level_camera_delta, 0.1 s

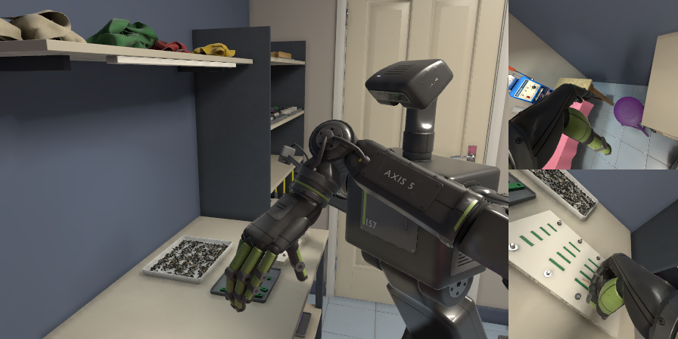R 140 632 1441, 0 100 0, -94 0 33, 0, tips 18 38 107, 19 52 108, 6 45 65, -10 41 59, -21 41 53. L 18 300 513, 0 100 0, 88 0 48, 96, tips 15 12 123, 21 -106 124, 4 -106 125, -13 -107 122, -28 -104 102. Base. Camera 662, 0 24 97, 100 1 0

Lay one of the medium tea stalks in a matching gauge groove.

R500502497500499500500t500504498i501496497m500500500r500500500l501499501 B500500500
